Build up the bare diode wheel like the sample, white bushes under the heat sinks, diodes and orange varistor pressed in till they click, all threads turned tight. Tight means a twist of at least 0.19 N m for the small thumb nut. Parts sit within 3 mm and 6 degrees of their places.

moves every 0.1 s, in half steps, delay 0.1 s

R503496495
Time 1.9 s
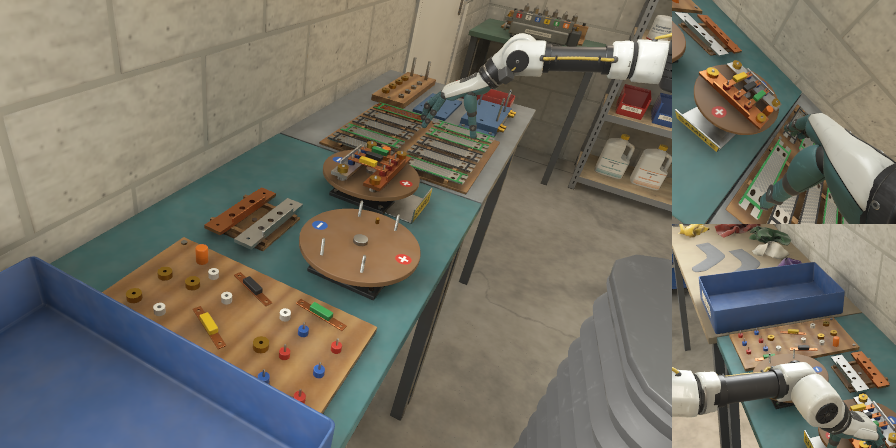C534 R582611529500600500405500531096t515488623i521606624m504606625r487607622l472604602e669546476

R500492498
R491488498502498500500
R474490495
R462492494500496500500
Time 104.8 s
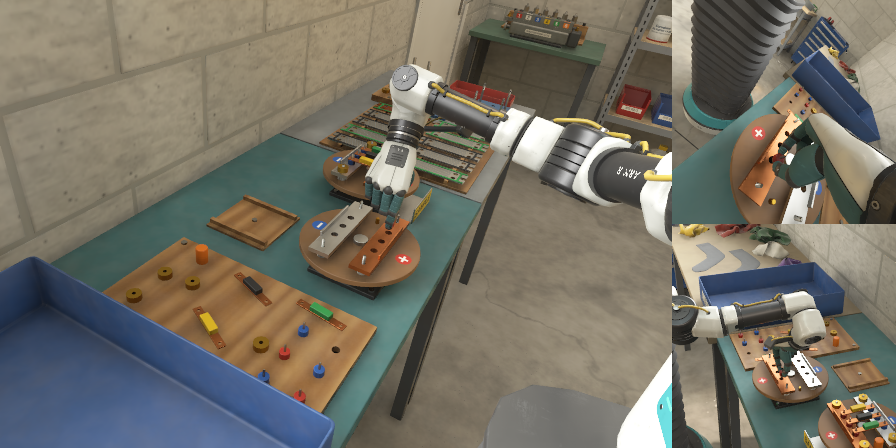C534 R541623442500600500469500405004t515532624i516558626m507545563r490543556l478541551e599570409

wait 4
R503494495
hold
hold
hold
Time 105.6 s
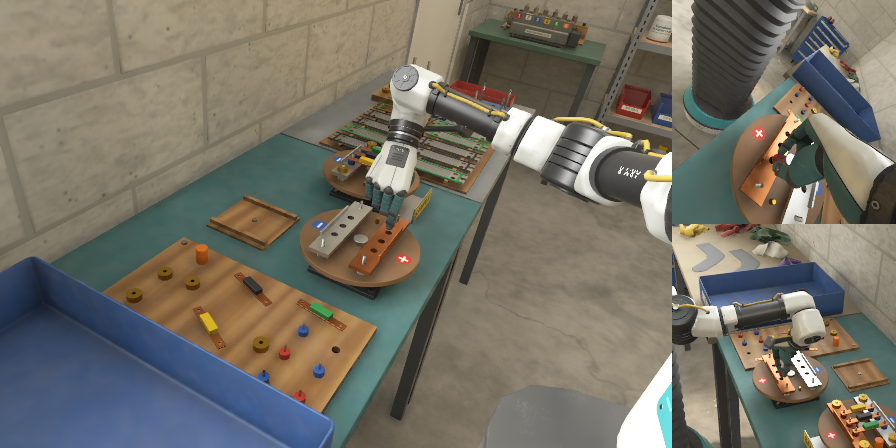C534 R541623442500600500469500405004t515532624i516558626m507545563r490543556l478541551e599570409

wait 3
R501502494
R501506494
R501506494
R501504496
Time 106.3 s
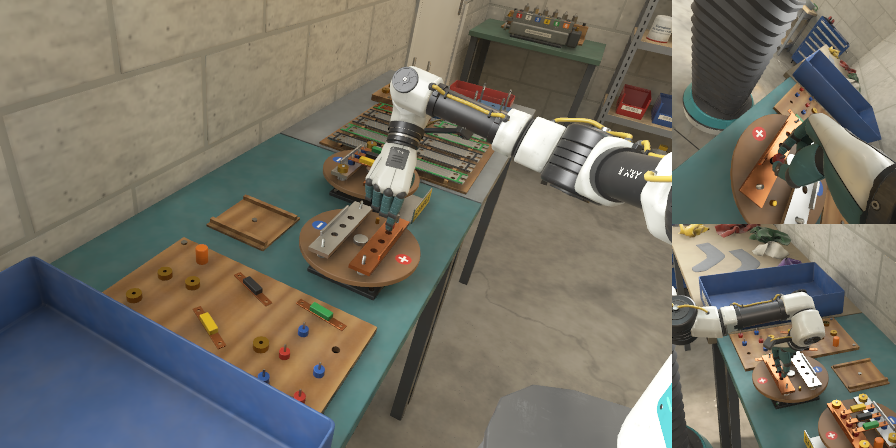C534 R541624442500600500469500405004t515532624i516558626m507545563r490543556l478541551e600570409

R502502498
R502502498
hold
R501500496
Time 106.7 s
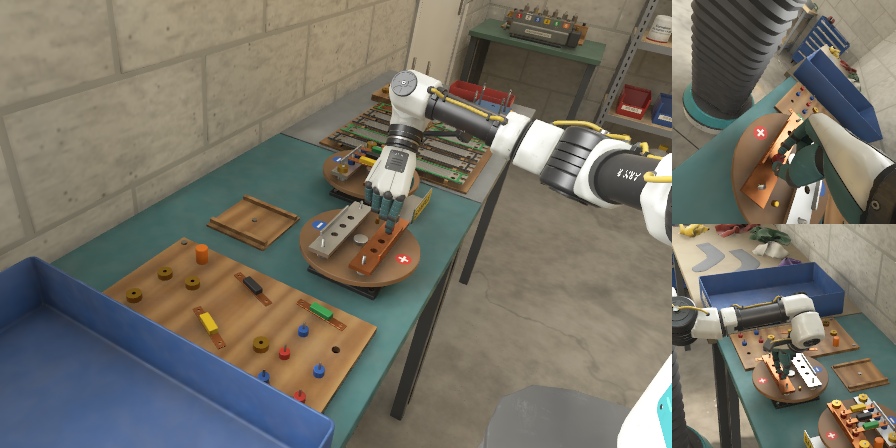C534 R541626442500600500469500405004t515532624i516558626m507545563r490543556l478541551e599571409

hold
hold
hold
R500500498
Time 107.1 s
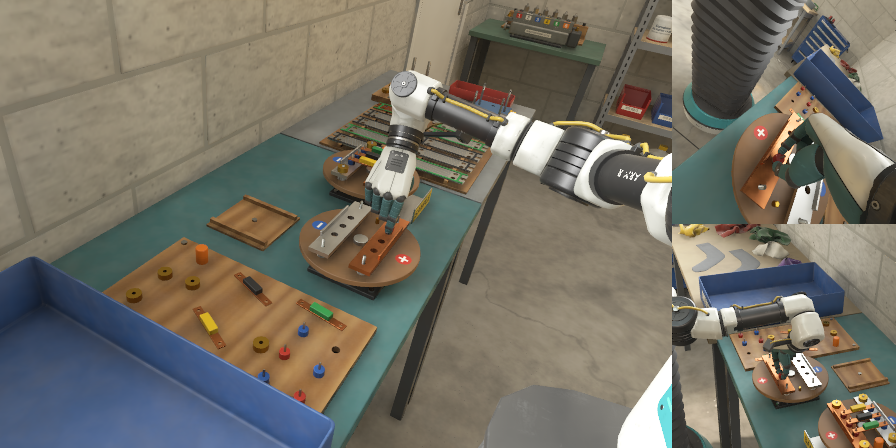C534 R541626442500600500469500405004t515532624i516557626m507545563r490543556l478541551e599571409

R500502498
R500506498t503519494i503482493
R501510496
R501514496
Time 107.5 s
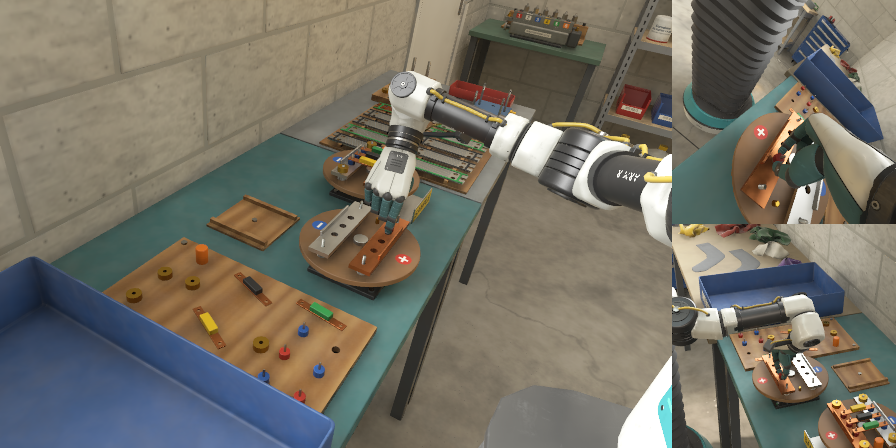C534 R541626442500600500469500405004t515532624i516558626m507545563r490543556l478541551e599572409

R500518498
R500520498
R499522496
R500526498
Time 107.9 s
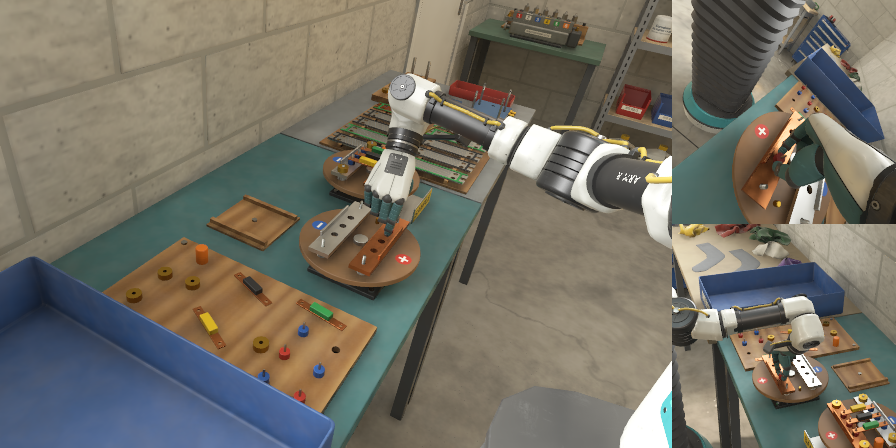C534 R541627442500600500469500405004t515532624i516557626m507545563r490543556l478541551e598573408

R502530498
hold
R500528498
R500518498
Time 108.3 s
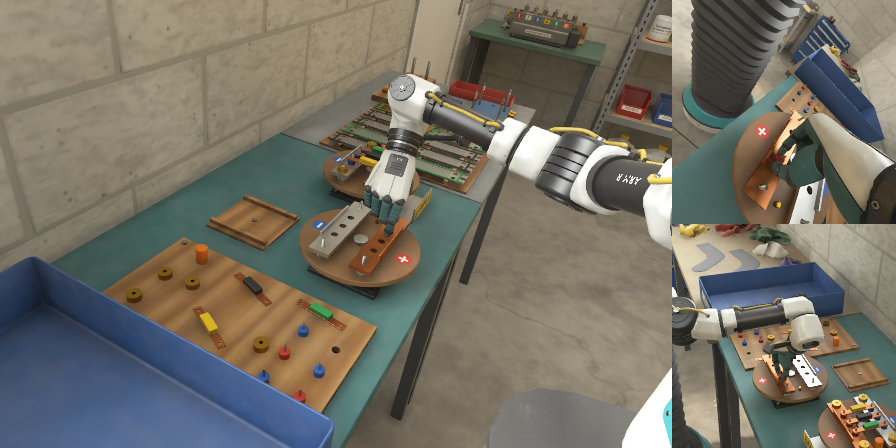C534 R541627442499600500469500405004t515531624i516557625m507545563r490543556l478541551e597573408

R500510498
R500502498
R501496496
R501494496t502518494i504481492
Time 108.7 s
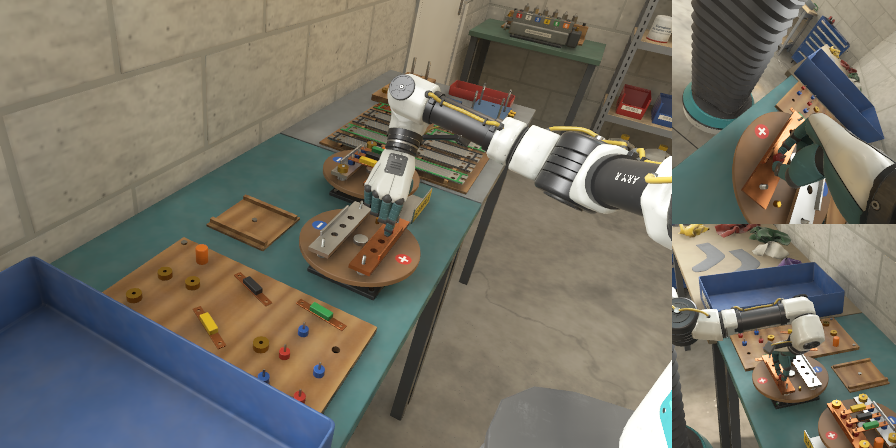C534 R541627442500600499469499405004t515532624i516558626m507545563r490543556l478541551e598573408

hold
hold
hold
R501494496t501514496i499484494
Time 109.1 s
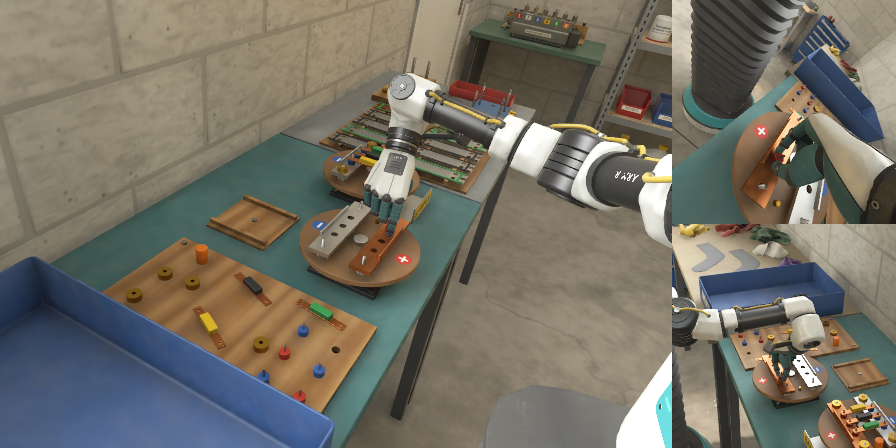C534 R541627442500600500469500405004t516532624i521557626m507545563r490543556l478541551e599572409

Rt500505499i499495499
R501490496t500499500i500501500
R501484496t500497500i501503500
R501476496t500496499i501505499
R502474498t500496499i498507499m500499505r500498504l500500503
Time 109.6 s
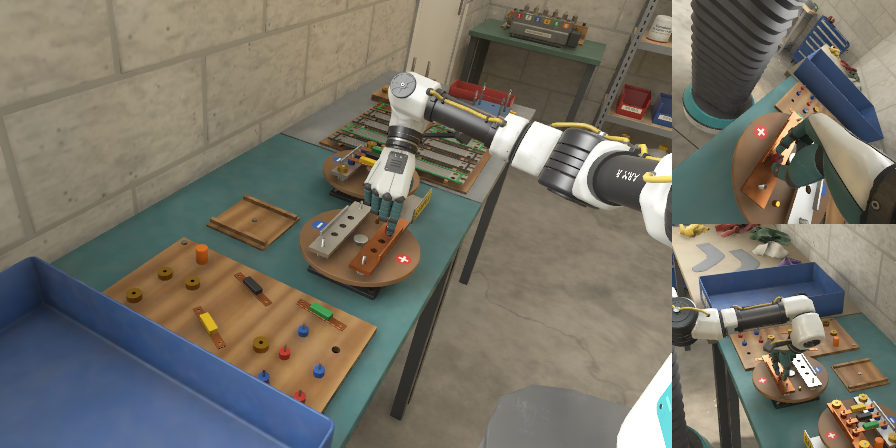C534 R541626442500600500469500405007t516529625i520559626m507545563r490543556l478541551e599571409

R502480498t499500500i497505500m500499506r500499504l500499503
Ri497503500m500500506r500500505l501498506
Ri497500500m500500506r500499505l500499503
Rm500500505r500500503l500500503
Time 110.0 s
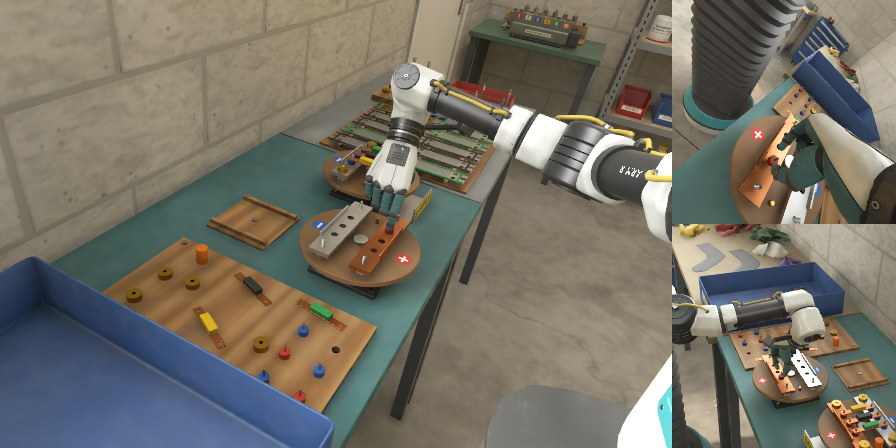C534 R541622442500600500469500405012t515528624i518565626m507544569r490542560l478540555e600569410

Ri498500500r500500502l500500502
Rr500500502
Rt500505500i500495500r500499503l501499502
R502502498
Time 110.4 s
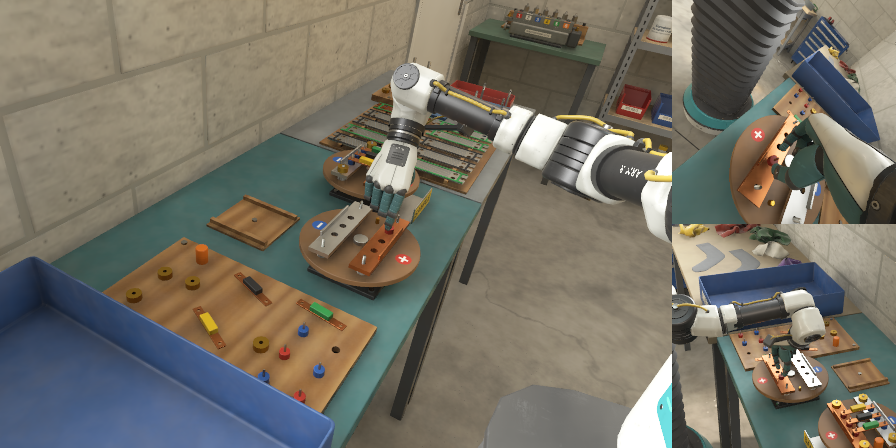C534 R541622442500600500469500405011t515529624i515565626m507544574r490541565l478540558e600569410

R502504498t500505500i500494500
R502502498t500504500i500494500
R502500498t500504500i501494500
Rt500504500i501494500
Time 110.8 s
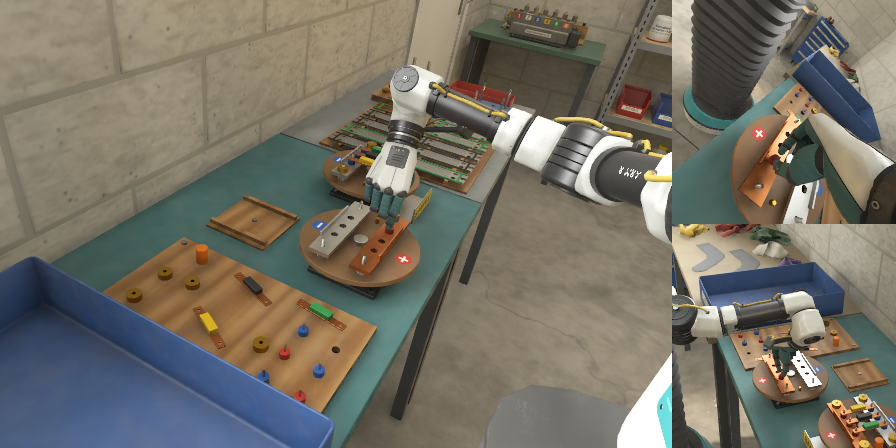C534 R541624442500600500469500405002t515534624i516559626m507544574r490540566l479539560e600570409

Rt500504500i501494499
Rt500505500
Rt500503499i500496499r500500499
R501498496t501506498i501493498m500500498r500500497l500501498
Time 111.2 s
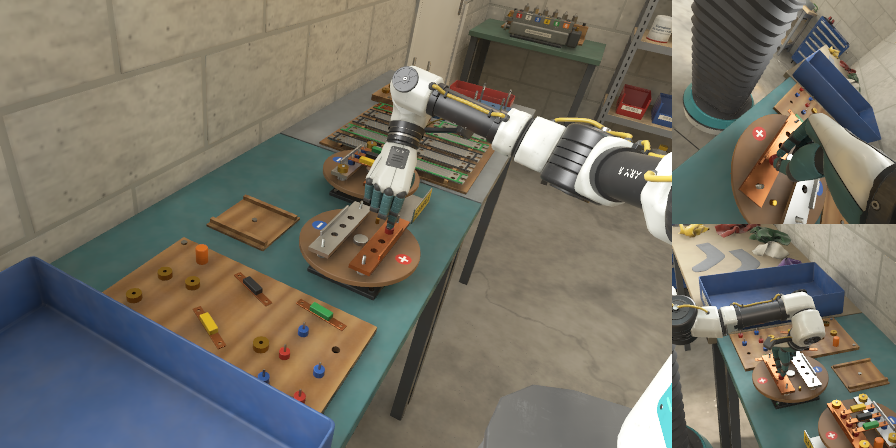C534 R541624442500600500469500405000t515538625i516553626m507544574r490540566l479539560e600570409

Rm500500497l501500497
Rt500507498i501492498m500500497r500500497l501500497
R502498498m500500497r500500497l501500498
Rm500500497r500500497l500501498
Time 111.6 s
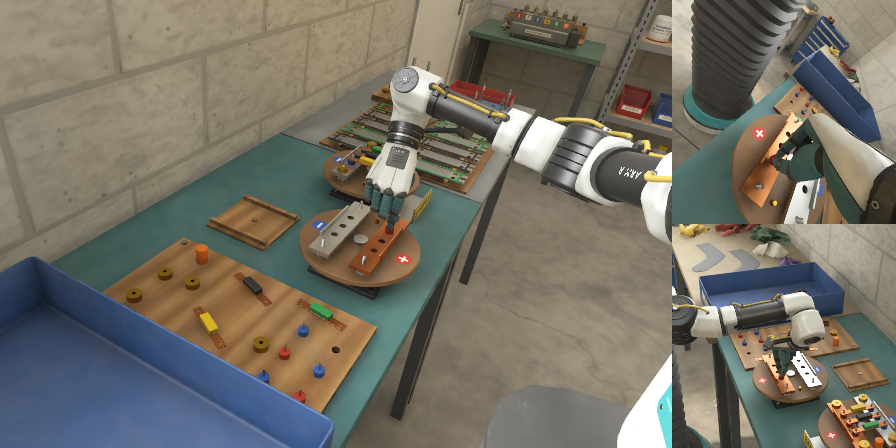C534 R541624442500600500469500405000t515538625i516552626m507544570r490540563l479539556e600570409

R502500498t501507498m500500497l500501498
R502504498
R502510500m500500498r500501499l500501499
R502512500
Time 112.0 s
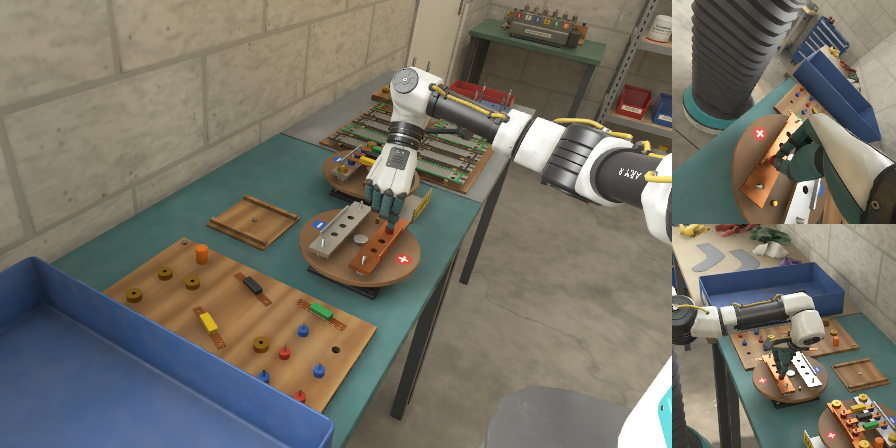C534 R542624442500600500469500405000t515538625i517552626m507544567r490540560l479540554e600570409

R500514498
R500518498
R500520498
R500524498
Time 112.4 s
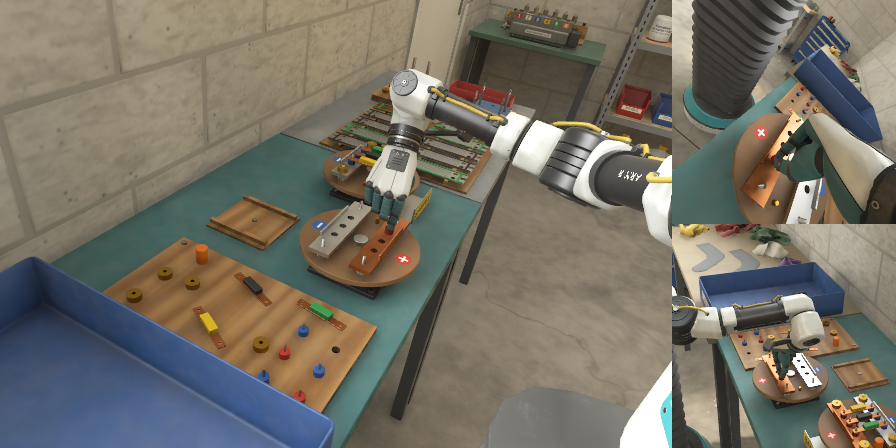C534 R542625442500600500469500405000t514538625i517551626m507544566r490541560l478541554e599571409

R500530498
R500534498
R500538498
hold
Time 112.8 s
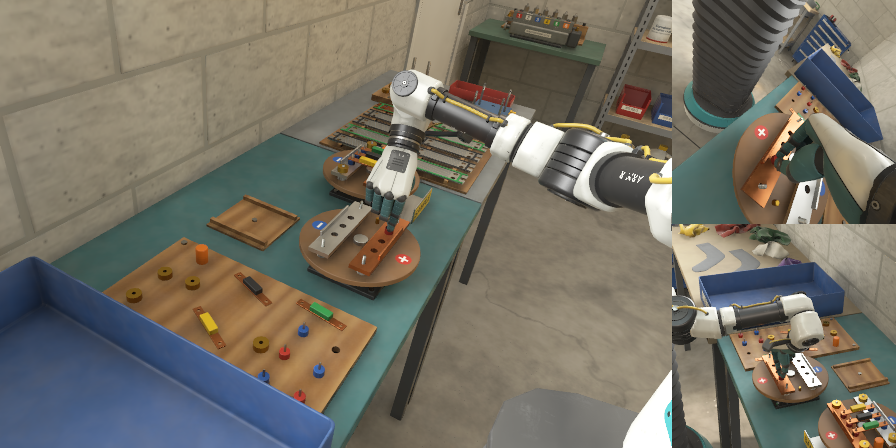C534 R542625442500600501470501405000t514538624i517552626m507544566r490541560l478541554e598572409

R500534498
R500522498
R500510498
R500500498
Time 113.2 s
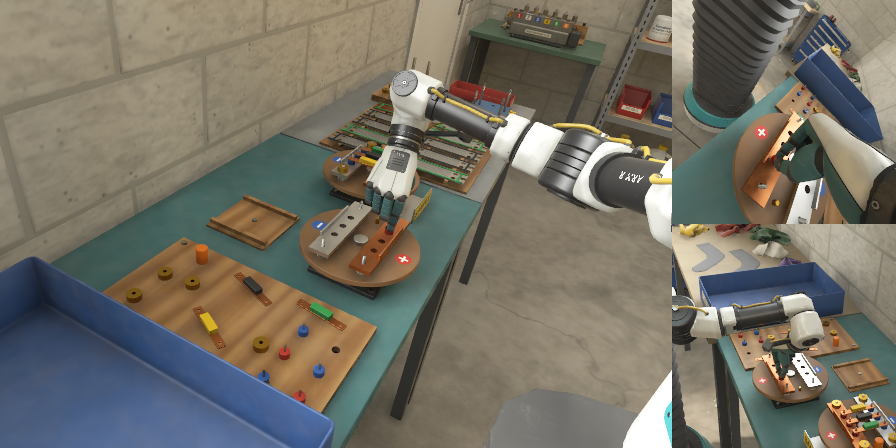C534 R542625442500600501470501405000t514538624i517552626m507544566r490541560l478541554e598572409

R500492498
R499492496
hold
hold
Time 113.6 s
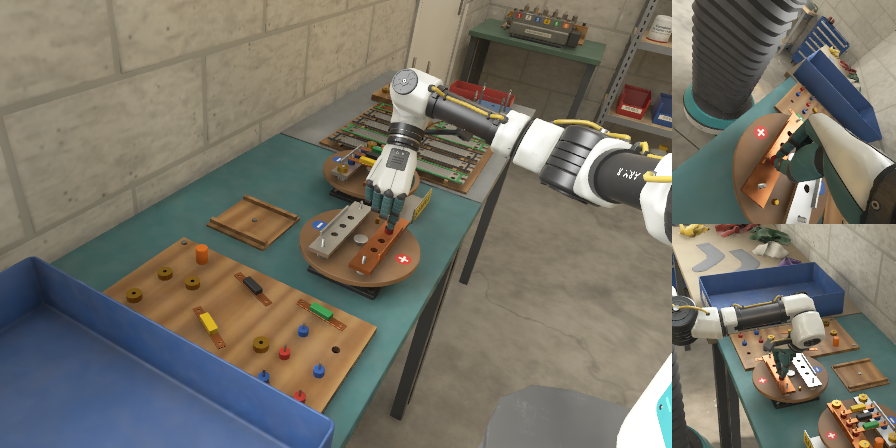C534 R542625442500600500469500405000t514538625i517552626m507544566r490541560l478541554e599571409

Rt501506498i501495498m500500501
hold
Rt501505499i501497499
R501494496t500502500i500499500
R502492498t500499500i499502501m500500499
R502490498t500498500i499504501
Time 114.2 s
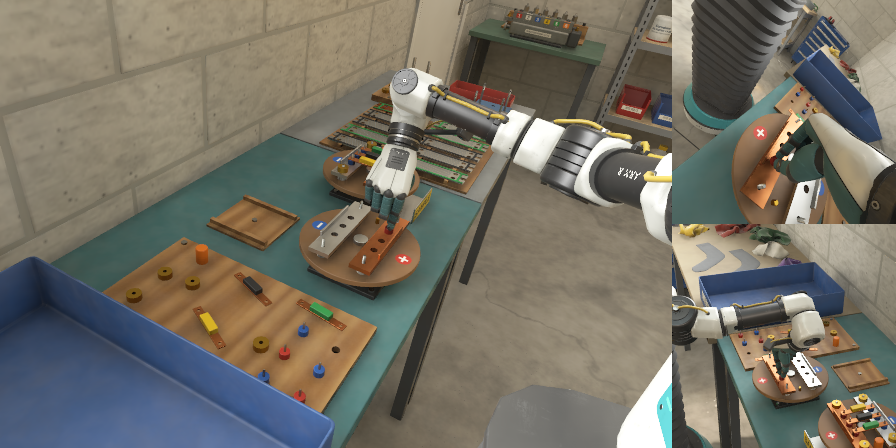C534 R542625442500600500469500405000t514536625i517551625m507544567r490541560l478541554e600570409

R499486496t500496499i499505500
R499478494t500489499i498516499m500499503r500500502l500500502
R495472487t501493500m500500506r500499504
R478472462500502500500i499510498m500500506r500499505
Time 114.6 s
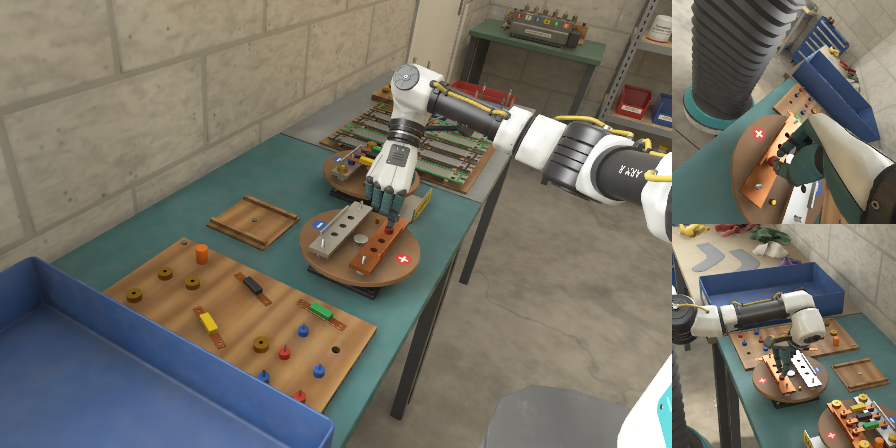C534 R541622442500600500469500405004t514531624i516557627m507544567r490541560l478541554e600569410

R460474435500504500500t501500500i500502500m499500504r500499503l500500502
R445484413500506500500r500500502
R440496406500506502500m500500501
R439508404500506502500m500500501l501498503
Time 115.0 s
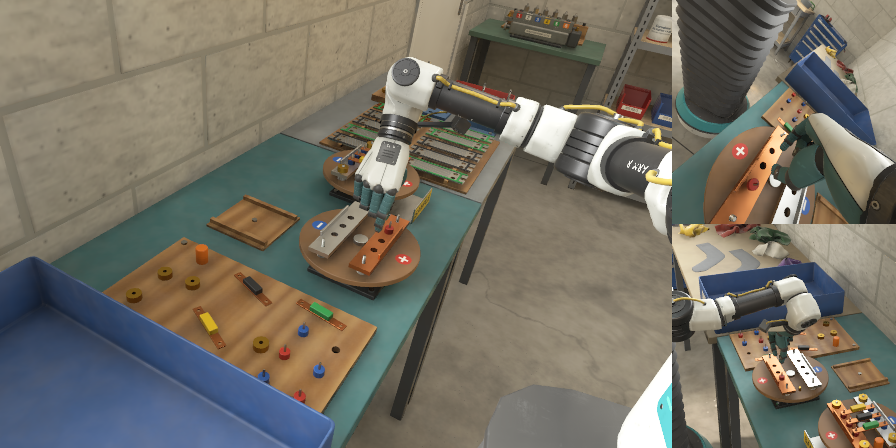C534 R534618431501600500467500406012t515528624i515567626m506543573r490540565l478541557e603565410

R440512406500506500500r500500501
R438516407498506500500l500499501
R438518407
R440522408500504502500
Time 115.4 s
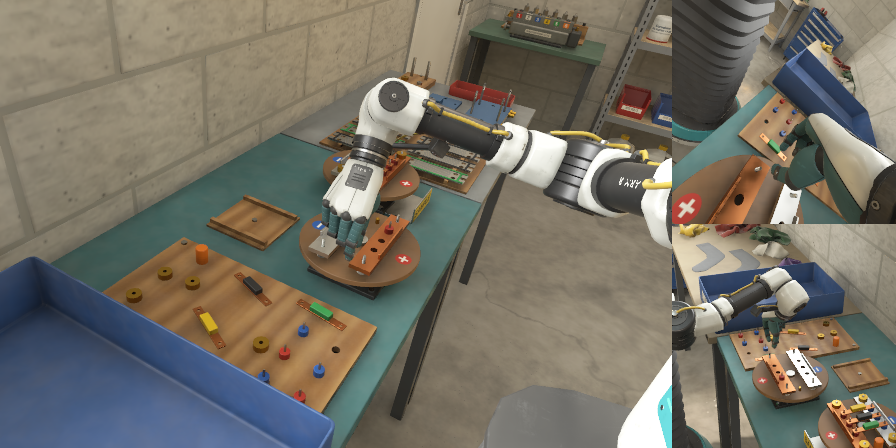C534 R521621411500600500463500407012t515528624i515566626m506543574r490540566l479539559e600577406

R440526408500506500500l501500500
R442530410500506500500
R443532412500506500500
R449538421
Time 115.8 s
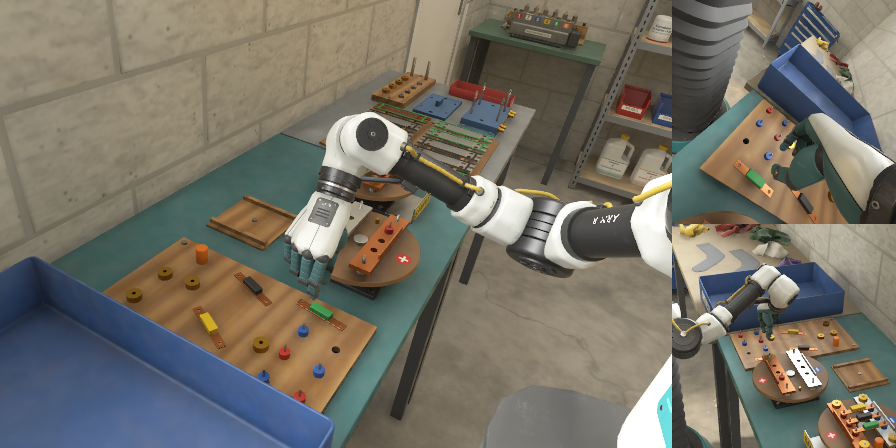C534 R508627393500600500460500408012t515528624i515566626m506543574r490540566l479539559e588597394

R455540432500504500500
R472538453
R486530474
R496520491
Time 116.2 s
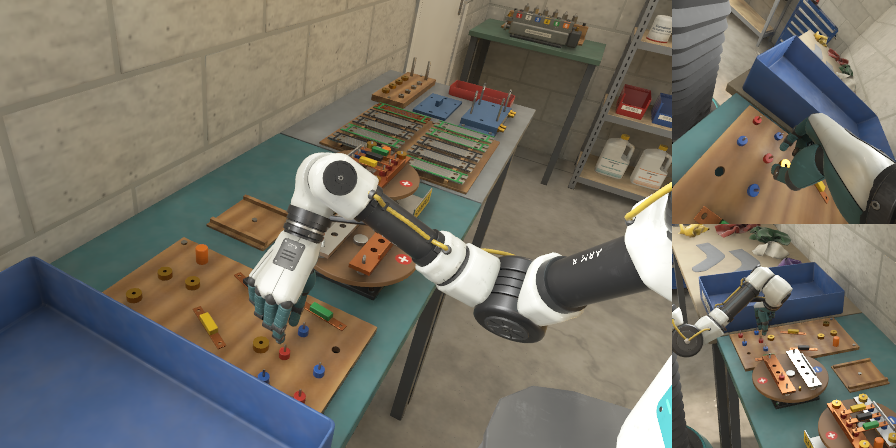C534 R499635379501600499457500410012t515528624i515566626m506543574r490540566l479539559e577610377

R499510496
hold
hold
hold
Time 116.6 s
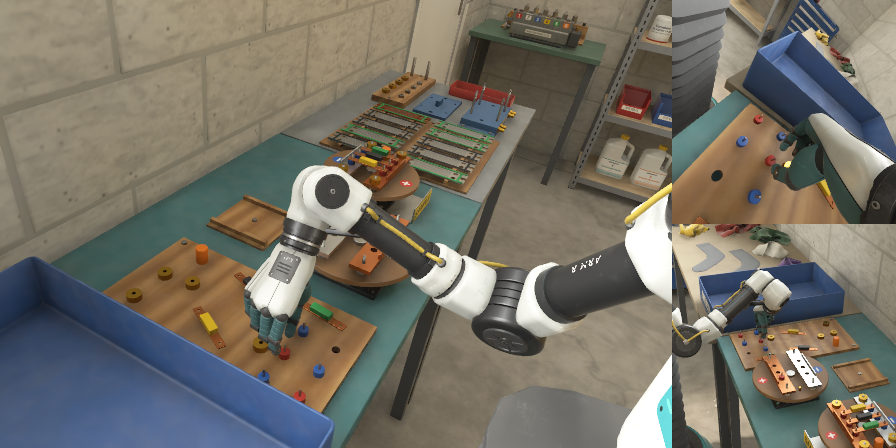C534 R498638378500600499457500410012t515528624i515566626m506543574r490540566l479539559e576611374

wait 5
R500498500
hold
hold
hold
R505510497
R508520498
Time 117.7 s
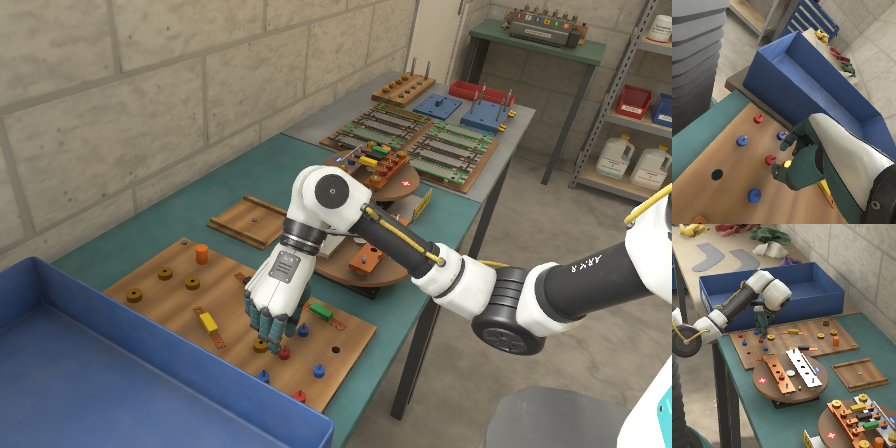C534 R498638378500600500457500410012t515528624i515566626m506543574r490540566l479539559e576611375

R508524498
R504516497
R499510496
R499506496
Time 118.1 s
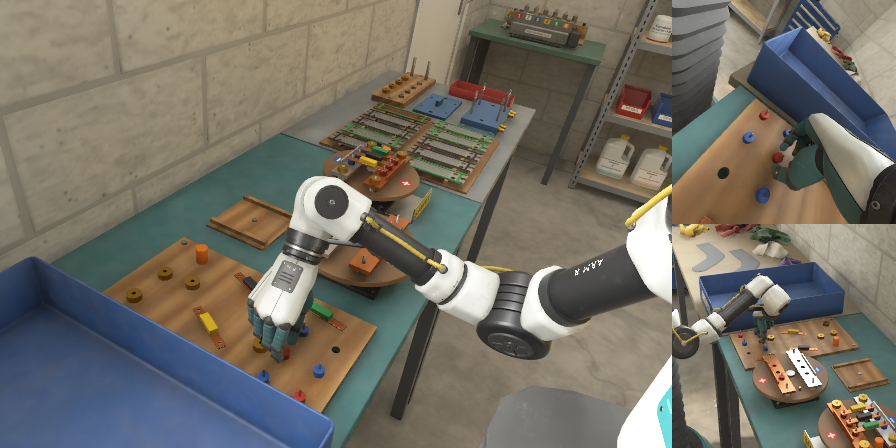C534 R499643378500600500457500410012t515528624i515566626m506543574r490540566l479539559e578612373

R500502498
hold
hold
Rt500505500i500494500
hold
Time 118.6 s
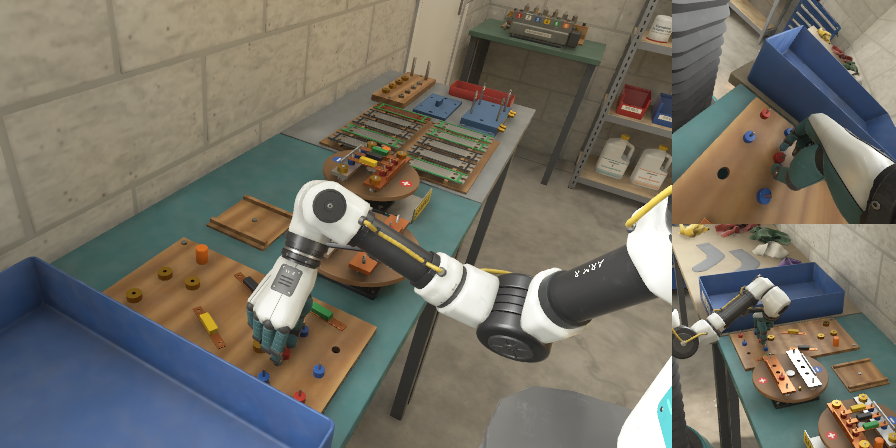C534 R499644378500600500457500410012t515528624i515566626m506543574r490540566l479539559e578613373

Rt500505500i501493500
Rt500504500i501493500
Rt500503499i501494498
Rt501509497i502488496m500500498r500501498l500500499
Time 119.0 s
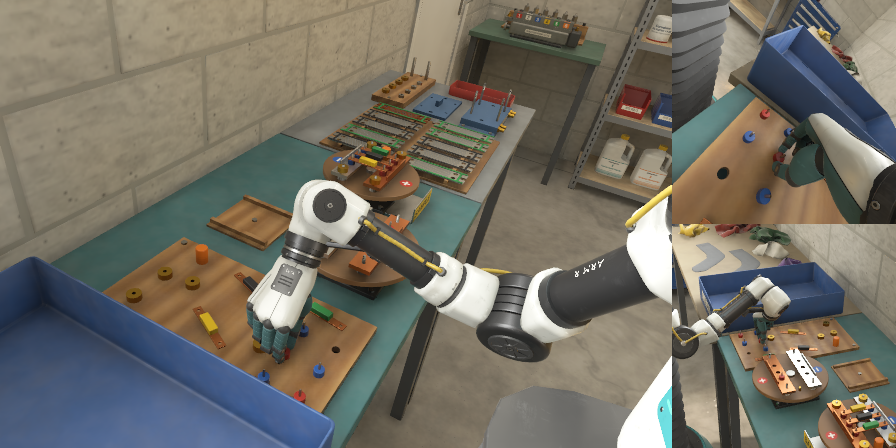C534 R499644378500600499457500410005t515532625i516561627m506543574r490540566l479539559e578613373

Rt502517494i503483493m500500497r500500497l500500497
Rt502519494i503482493m500500497r500500497
Ri503481493m500500497r500500497l501500497
Rm500500497r500500497
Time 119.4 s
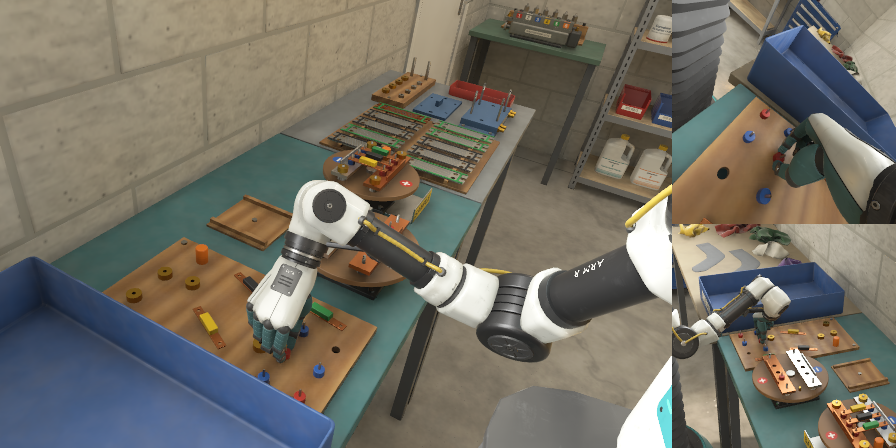C534 R499644378500600500457500410003t515533624i516559626m506543571r490540563l479539557e578613373

Rm500500497r500500497l501501498
Ri503481492m500500497r500500497l500500498
hold
R502492498m500500497r500501497l500500498
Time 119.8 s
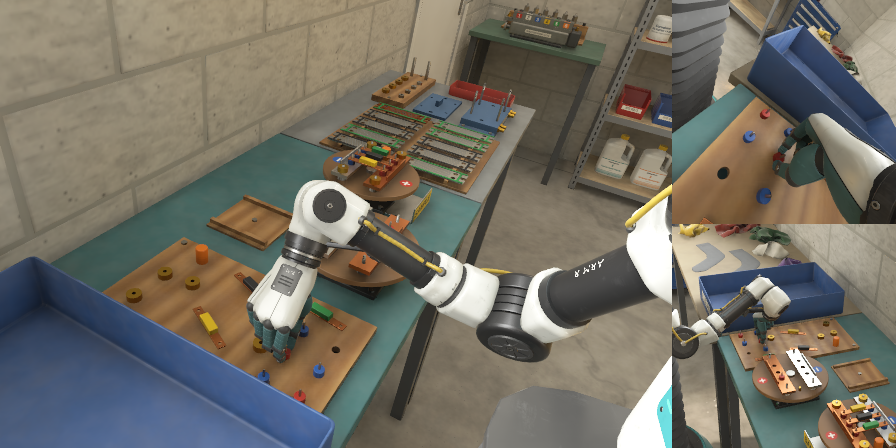C534 R499644378500600500457500410003t515533624i516559626m506544568r491540560l479540554e578613373

R502482498
R508464509m500500497
R520444528500496502500m500501498r499501499l500501499
R533436550500492502500
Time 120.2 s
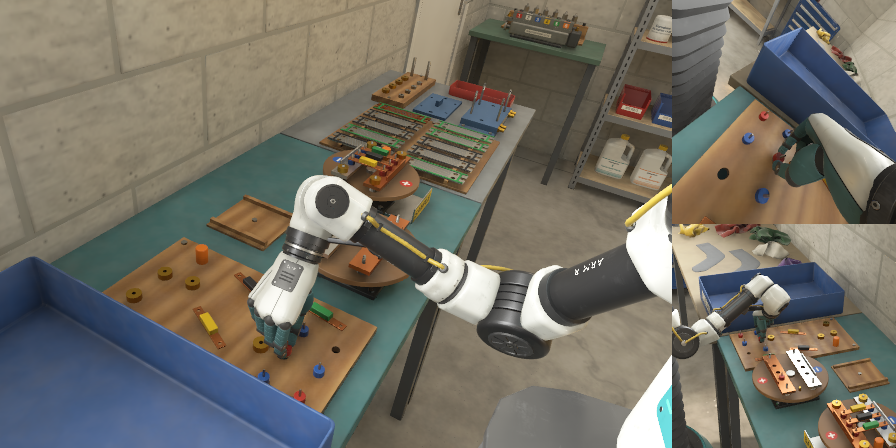C534 R500641379500600500457500410003t515533624i516559626m506544565r491541557l479540552e578612375

R544442564500490500500
R550452573500490500500r500501499l500501499
R553458577500490500500
R555462578500490500500
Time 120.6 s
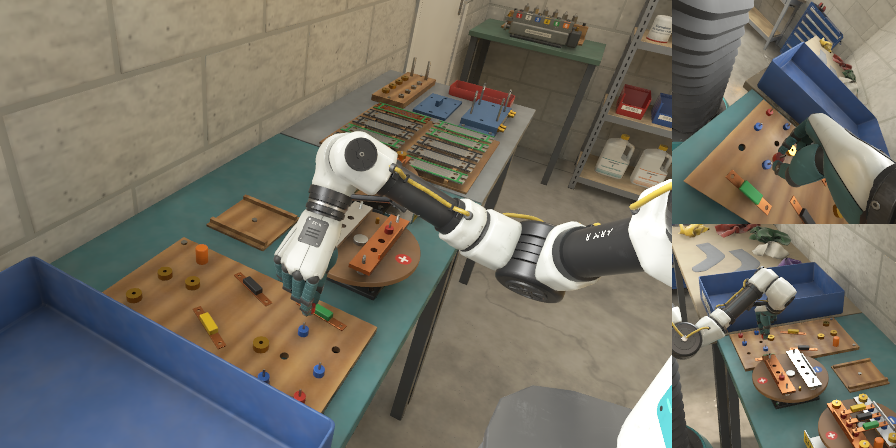C534 R508630392500600500463500407004t515533624i516559625m506545563r490542556l478541551e588599392

R555464578500490498500
R555468578500490500500
R555472580500488500500
R556476582500488500500
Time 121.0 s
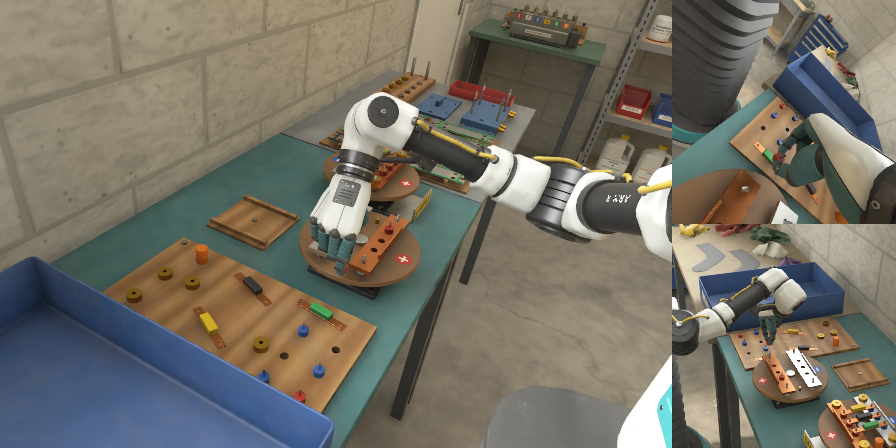C534 R520623409500600500470500405004t515533624i516559625m506545563r490542556l478542551e597581404

R556480582500488498500
R553486579500490498500
R550496571500490500500
R540506555502492500500
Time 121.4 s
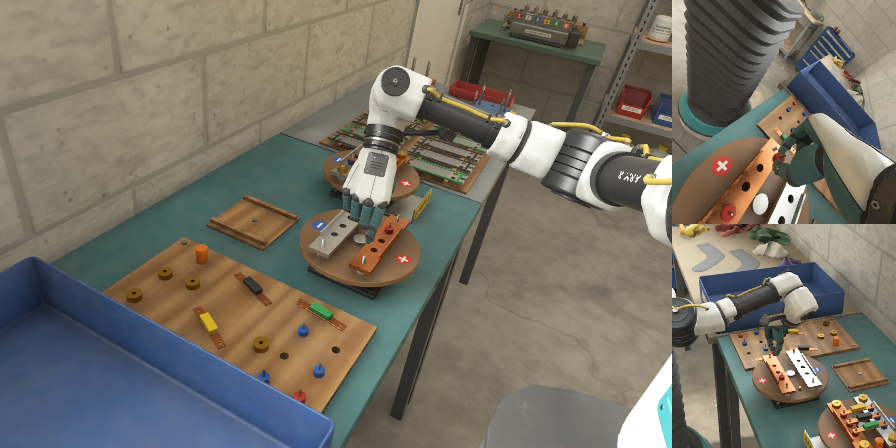C534 R532619426500600499478499402004t515533624i516559625m506545563r490542556l478542551e600571409

R525516532
R511518512
R502512502
R500504498
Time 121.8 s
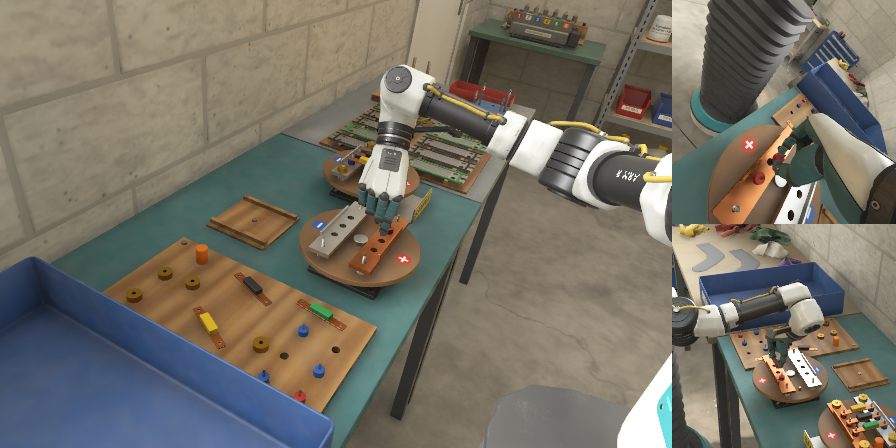C534 R538622435500600500481500402004t515533624i516559625m506545563r490542556l478542551e599572409

hold
hold
R501498496500498500500
hold
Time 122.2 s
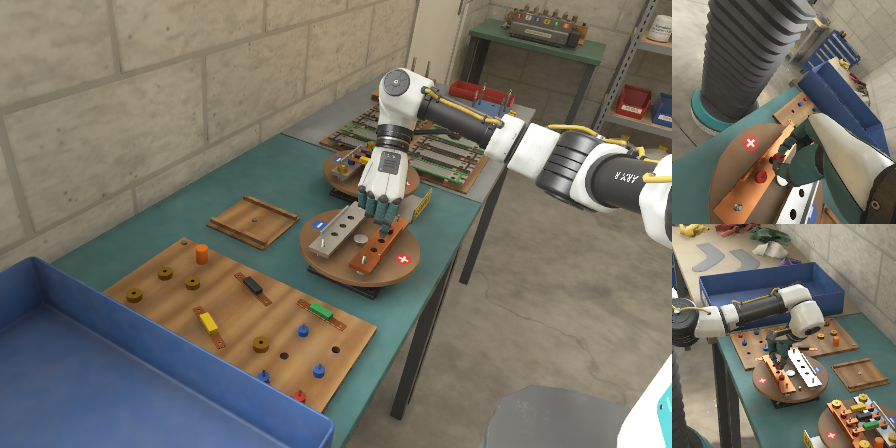C534 R537623435500600500481500402004t515533624i516559625m506545563r490542556l478542551e598573408

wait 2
R502500498
R502504498
R502504498
R502504498
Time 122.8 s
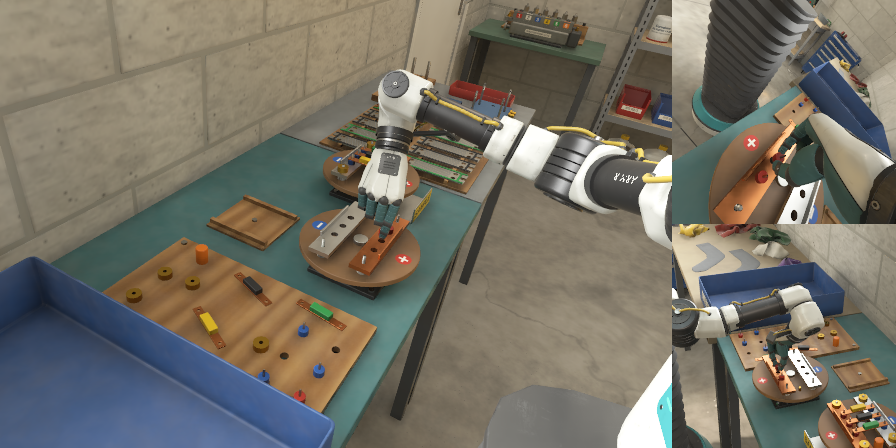C534 R538624435500600500482500402004t515533624i516559625m506545563r490542556l478542551e598573408

R502502498
R501502496
R501500496
R499500496
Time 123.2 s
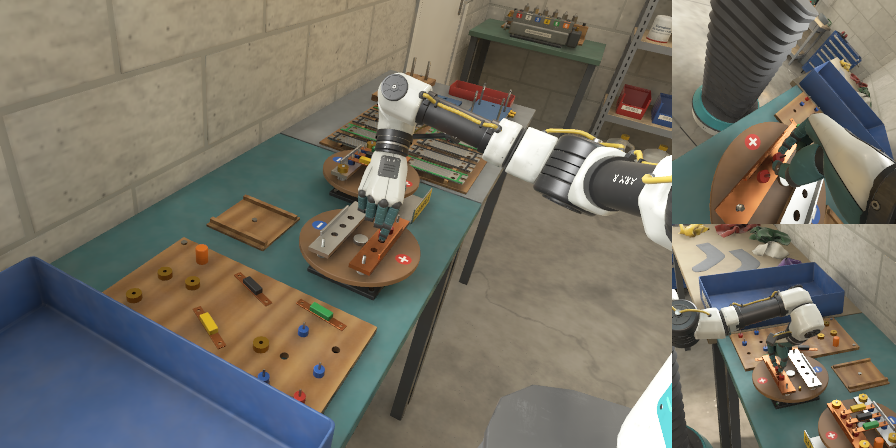C534 R538625435500600500482500402004t515533624i516559625m506545563r490542556l478542551e598574408

hold
hold
R502498498
hold
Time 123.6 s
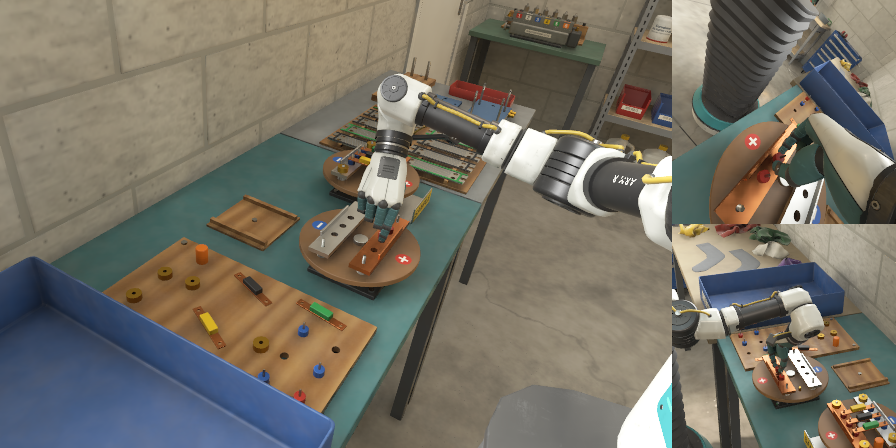C534 R538626435500600500482500402004t515533624i516559625m506545563r490542556l478542551e598574408

hold
R501500496t502519493i503482493m500500499r500501500
R501502496
R501506496
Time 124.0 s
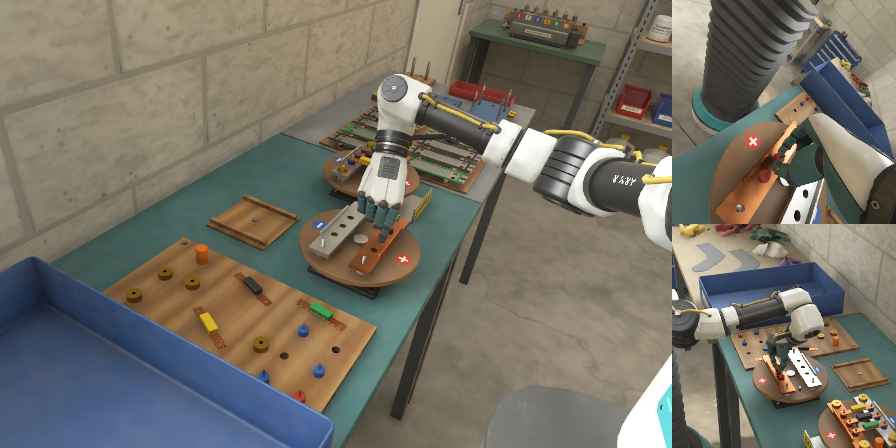C534 R538626435500600500482500402004t515533624i516559625m506545563r490542556l478542551e598574408

R501510496
R501512496
R499516496
R499520496
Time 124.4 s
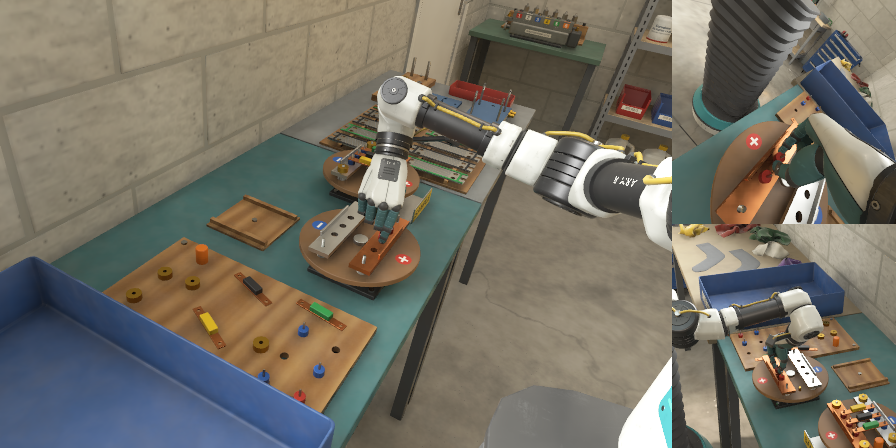C534 R538626435500600500482500402003t515533624i516559625m506545562r490543556l478542551e598575407

R499522496
R500524498
R500528498
hold
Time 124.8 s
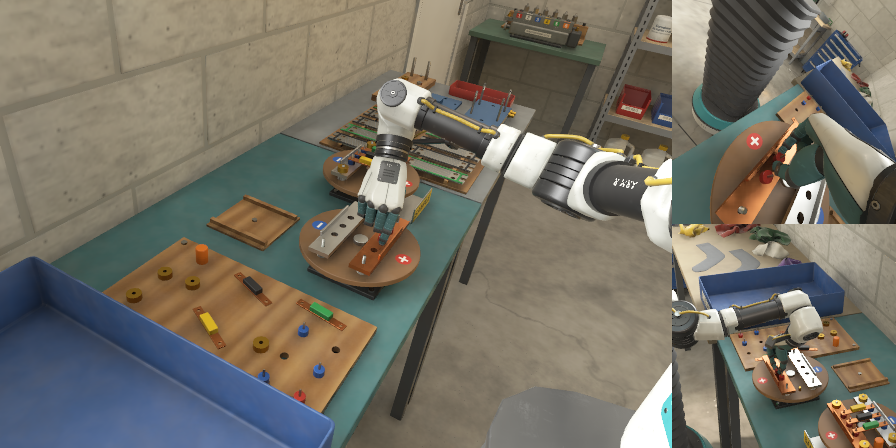C534 R538627435500600500482500402004t515532624i516558625m506545562r490543556l478542551e597576407

R500524498
R500516498
R500506498
R500498498
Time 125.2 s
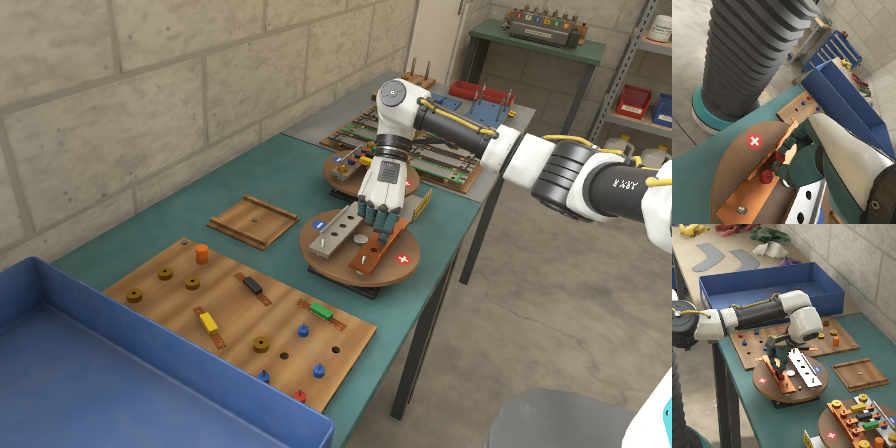C534 R538627435500600500482500402004t515532624i516558625m506545562r490543556l478542551e596576407

R500492498
R499492496
Rt501518494i503481492
hold
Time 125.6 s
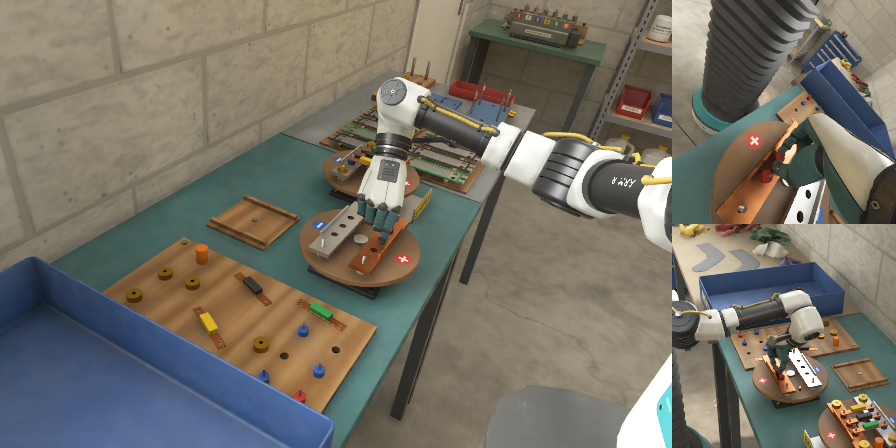C534 R538627435500600500482500402004t515533624i516559625m506545562r490543556l478542551e597575407

hold
Rt501510497i502490497
Rt500501500i500501500
R502492498t500498500i500502500
Rt500496500i499504500
hold
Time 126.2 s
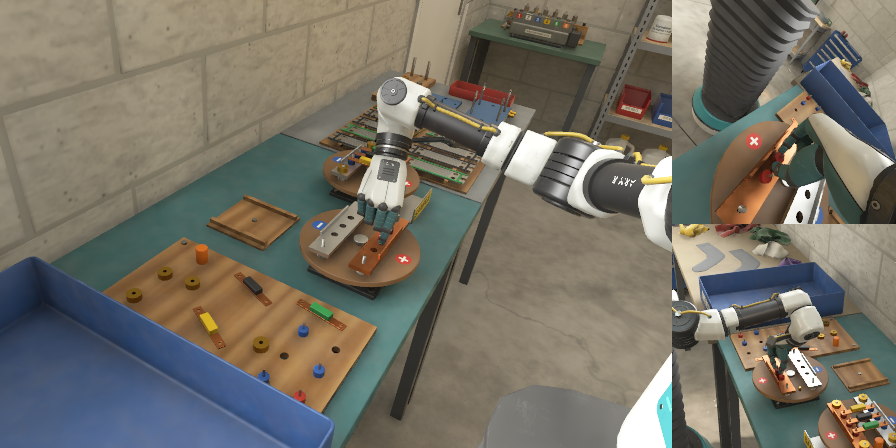C534 R538627435500600500482500402007t515531624i516560626m506545562r490543556l478542551e598575408

Rt500498500i499504500m500500501
Ri500503500m500500502r500500503l500499501
Rm500499507r500499504l500498505
R500494498m500499504r500498507l500499504
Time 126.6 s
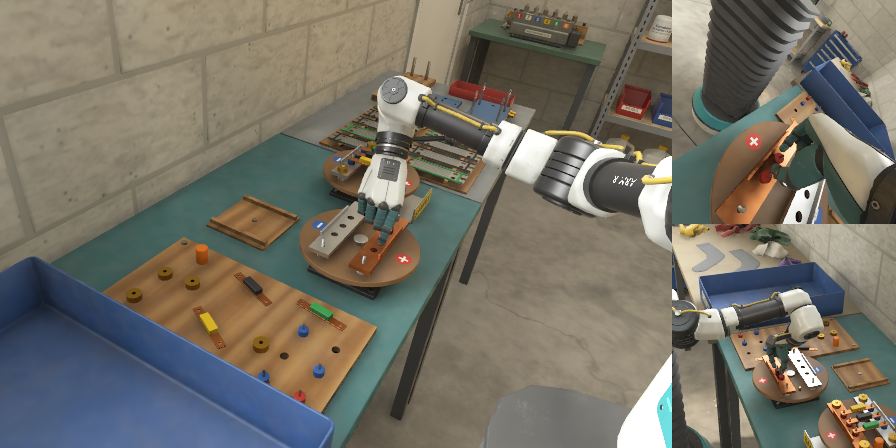C534 R538626435500600500482500402011t515528624i515565626m506545563r490543557l478541551e598575408

R499490496m500499507r500499504l501499506
R501482496m500500505r500500503
R502476498m500500505r500500502l501499504
R502478498
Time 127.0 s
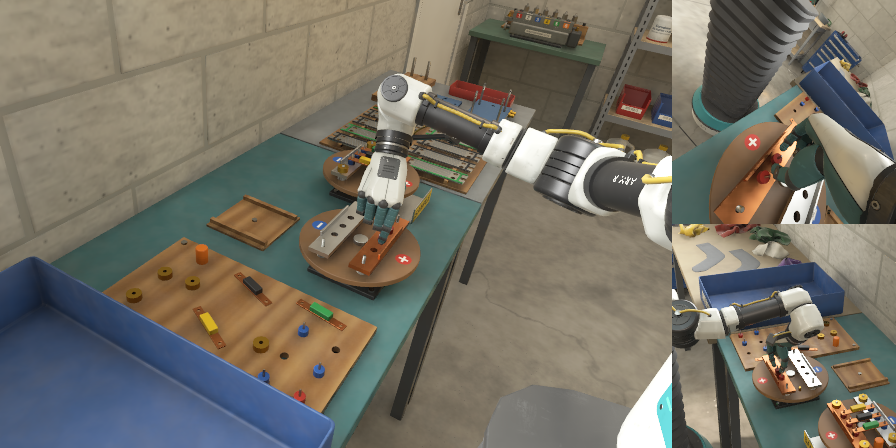C534 R538625435500600500482500402011t515528624i515566626m507543571r490541563l479539558e598574408

Rr500499502l500500501
Rm500500501
hold
hold
